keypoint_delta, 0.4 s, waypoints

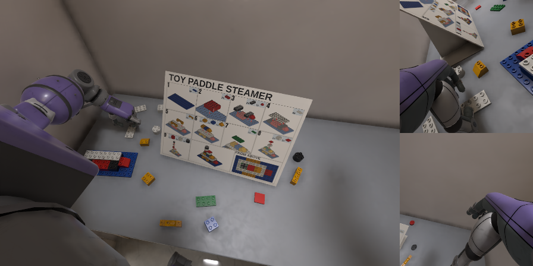R 381 14 204, 0 100 0, 50 0 87, 96, tips 15 -12 123, 21 106 124, 4 106 125, -13 107 122. L -280 583 439, 0 100 1, -100 0 8, 20, tips 17 -22 106, 17 -71 108, 7 -44 74, -10 -40 66. Base. Head 30 55. Camera 614, 0 82 57, 100 0 0

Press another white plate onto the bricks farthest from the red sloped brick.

R500500500 L502528499509500499491500501t501494500i501509500m500500500r500500499 B500500500
